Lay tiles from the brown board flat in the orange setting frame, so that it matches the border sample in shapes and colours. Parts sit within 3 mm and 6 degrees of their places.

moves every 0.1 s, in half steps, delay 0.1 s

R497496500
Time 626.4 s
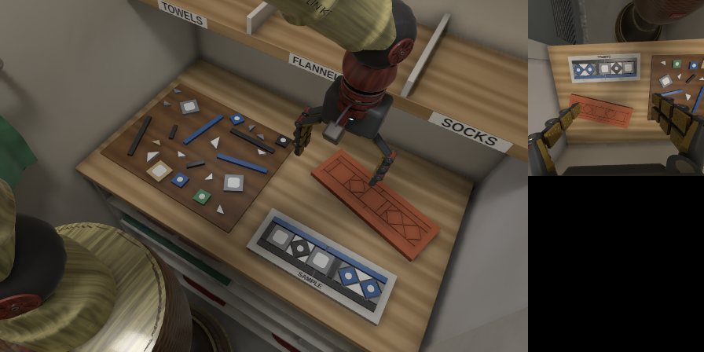C556 R541635348500600500414501551132e460512307

B496498500
B485494500
B471488500
B459482501
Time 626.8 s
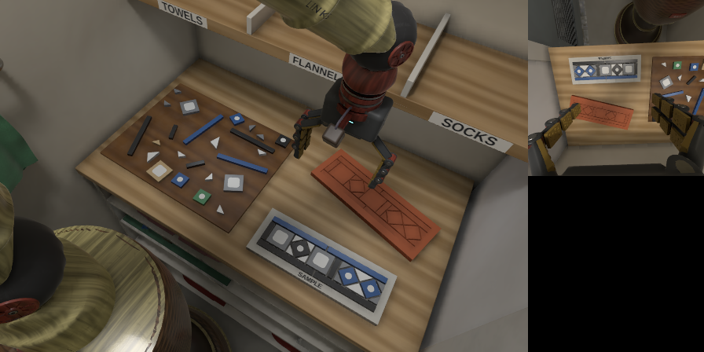C556 R540635343500600499414501551132e458511301

B452479501
R501498494 B449478500
B451479500
B458482501
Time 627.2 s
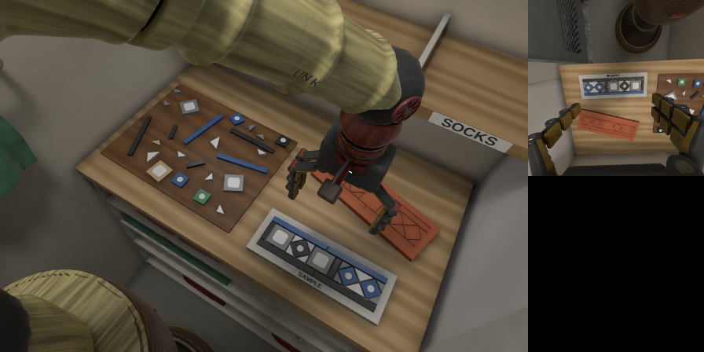C556 R537634319500600500414500551132e456512279

B470487501
B484494500
hold
hold
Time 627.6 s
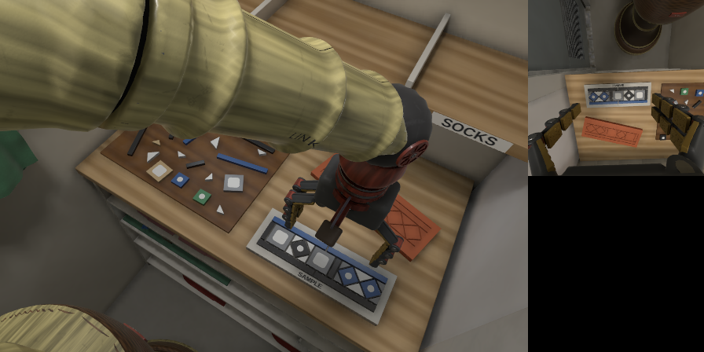C556 R535635311500600500414500551132e455512270

hold
hold
hold
hold
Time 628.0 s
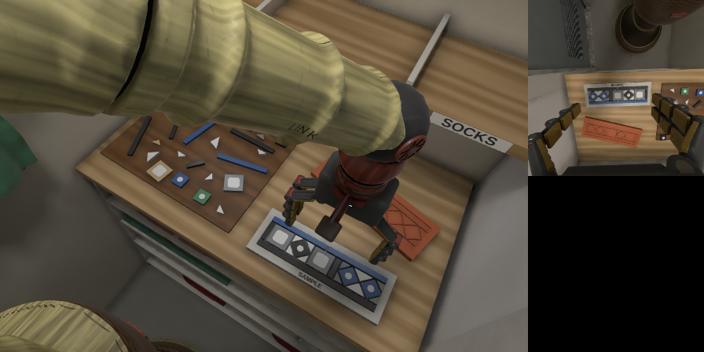C556 R536635311500600500414500551132e455512270

hold
hold
R498498504500500500460
R502500509500498500460
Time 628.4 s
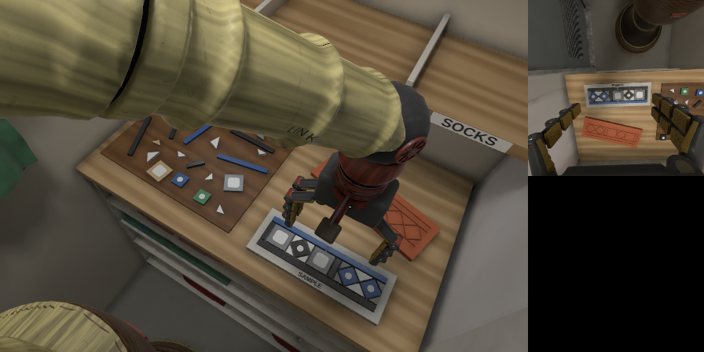C556 R536635311500600500414500551132e455512270

R508506516500490500460
R513514523500480500500
R517526530500470500500
R517536533502460499460
